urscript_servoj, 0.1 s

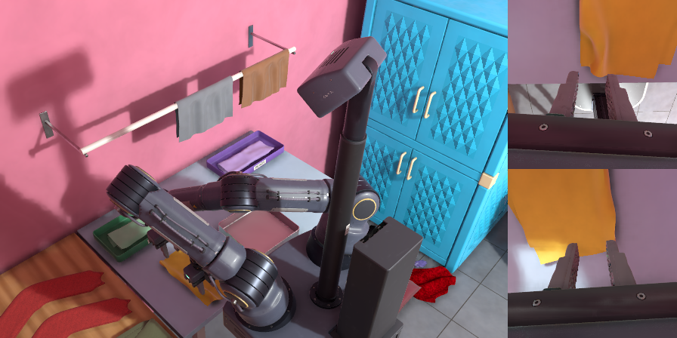R joints -61 93 -51 60 -137 -61 23, 483 153 81, -1 -7 -100, 3 100 -7, 30. L joints 12 48 13 136 -100 26 96, 295 158 82, 0 -7 -100, -3 -100 7, 30. Torso joints 591. Base. Camera -472 720 1351, 55 -53 -65, -69 -73 2
servoj([-1.0648, 1.6258, -0.8880, 1.0490, -2.3888, -1.0603, 0.3944]) # right
rq_move(185) # right
servoj([0.2129, 0.8361, 0.2292, 2.3820, -1.7537, 0.4546, 1.6778]) # left
rq_move(186) # left
set_torso([0.591])
set_base([0.000, 0.000, 0.0000])

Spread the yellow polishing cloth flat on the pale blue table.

servoj([-1.0603, 1.6290, -0.8882, 1.0402, -2.3894, -1.0634, 0.3955]) # right
servoj([0.2125, 0.8375, 0.2277, 2.3765, -1.7451, 0.4528, 1.6678]) # left
set_base([-0.024, 0.000, 0.0011])
